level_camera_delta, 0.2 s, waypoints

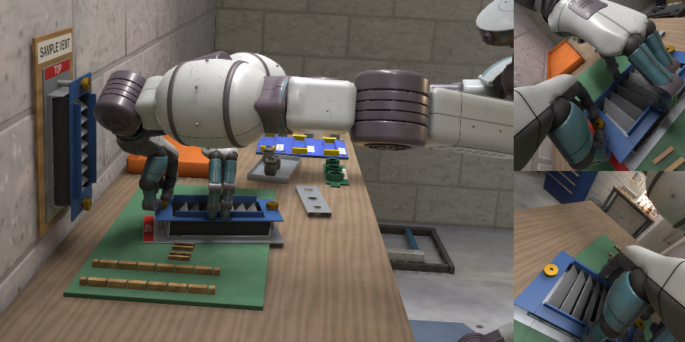R -52 442 1392, -3 100 -1, 13 -1 -99, 97, tips 21 0 153, 30 117 154, 6 118 154. L -163 457 1379, 1 100 3, -22 3 -98, 12, tips 25 -35 133, 26 -81 135, 9 -54 92. Base. Camera 512, 1 26 96, 100 -5 0

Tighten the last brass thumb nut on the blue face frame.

R498511501501500499485t502528500i500482501m499490500 L499502499500498500501t500500500i500500499m500500501 B500500500
